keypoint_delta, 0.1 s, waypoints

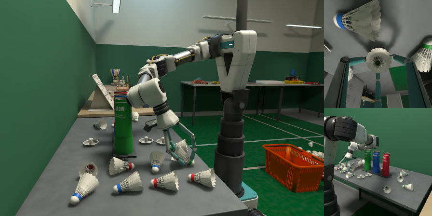R 96 349 744, 44 90 -3, 51 -22 83, 34, tips 0 -22 199, 20 11 199, -22 13 199. Base. Camera 374, 0 20 98, 100 -2 0

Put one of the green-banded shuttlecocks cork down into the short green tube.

R499497501504498504498501493t500500499i498500499m507497498 B500499500
